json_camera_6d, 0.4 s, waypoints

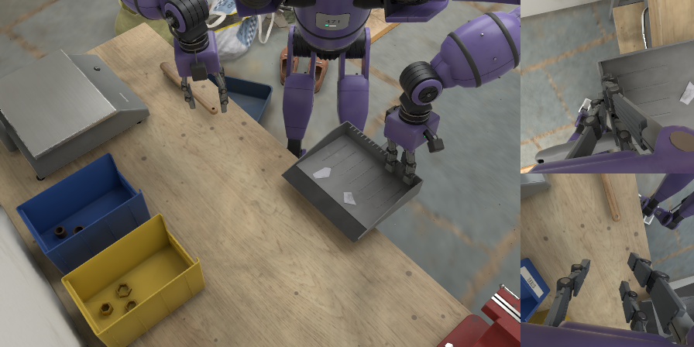R -126 -178 1228, 7 58 81, 99 -16 2, 60. L 332 -10 1223, 4 69 72, -77 48 -41, 2. Camera 1956, -5 -59 -81
{"right": {"position": [-0.126, -0.178, 1.228], "rotation": [-0.139, -0.797, 0.588, 0.988, -0.156, 0.023], "gripper": 0.060}, "left": {"position": [0.332, -0.010, 1.223], "rotation": [0.631, 0.542, -0.555, -0.775, 0.477, -0.414], "gripper": 0.002}}

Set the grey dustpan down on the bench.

{"right": {"position": [-0.130, -0.180, 1.228], "rotation": [-0.139, -0.798, 0.586, 0.988, -0.154, 0.024], "gripper": 0.060}, "left": {"position": [0.256, 0.045, 1.189], "rotation": [0.632, 0.546, -0.550, -0.774, 0.488, -0.405], "gripper": 0.000}}
